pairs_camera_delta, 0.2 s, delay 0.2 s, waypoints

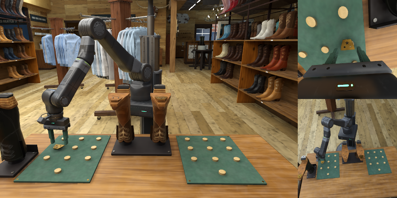R -438 208 969, 0 96 28, -99 -4 16, 60. Base. Camera 1209, -1 -96 -28

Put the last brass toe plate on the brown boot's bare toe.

position x=-1 y=+10 z=+2 rotation rx=+0.1 ry=+0.2 rz=-0.1 | base forward=+0 left=+0 turn_left=+0.0
